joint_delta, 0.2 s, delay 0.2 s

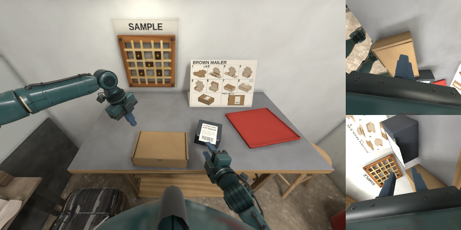R joints -20 16 -20 124 -22 -31 130, 430 -143 947, 94 17 -30, -32 11 -94, 39. L joints 83 41 -89 86 96 -76 102, 519 170 1013, -1 -25 -97, 86 -50 12, 0. Torso joints 491. Base. Head 0 42. Camera 112 0 1426, 74 0 -67, 0 -100 0

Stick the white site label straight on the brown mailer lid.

R571521509439556506496500 L500500500500500500499500 B500500500
